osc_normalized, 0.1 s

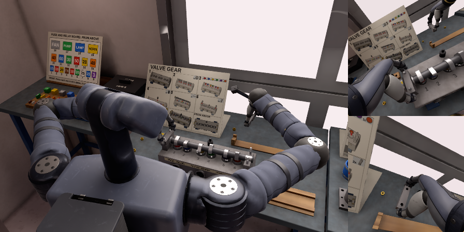R 707 -278 106, 9 22 -97, 94 -33 1, 69, tips 15 5 125, 23 89 125, 7 89 125, -10 43 56, -22 42 51. L 484 39 153, -5 -23 -97, -98 18 1, 78, tips 15 -1 124, 24 -94 125, 6 -94 125, -10 -43 56, -22 -41 51. Base. Camera -350 -263 874, 78 25 -58, 25 -97 -8

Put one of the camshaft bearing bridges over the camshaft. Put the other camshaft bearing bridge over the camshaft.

[-0.131, -0.004, 0.070, 0.001, 0.000, 0.022, -0.13, 0.000, 0.000, 0.000, 0.000, 0.000, 0.000, 0.000, 0.000, 0.000, 0.000, 0.000, 0.000, 0.000, 0.000, 0.000, 0.020, 0.028, 0.051, 0.009, 0.002, 0.034, -0.73, 0.000, 0.000, 0.000, 0.000, 0.000, 0.000, 0.000, 0.000, 0.000, 0.000, 0.007, 0.015, 0.000, 0.001, 0.008, 0.000, 0.000, 0.000]
